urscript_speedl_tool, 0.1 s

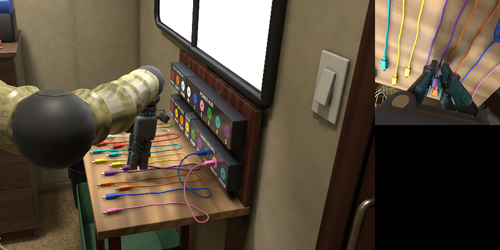R -115 555 985, -11 99 -5, 37 0 -93, 12. Camera 1366, 2 41 91, 100 -4 0

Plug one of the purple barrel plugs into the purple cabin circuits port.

speedl(in_tool([0.029, -0.016, -0.164, 0.21, 0.00, 1.40]), a=5)
rq_move(255)
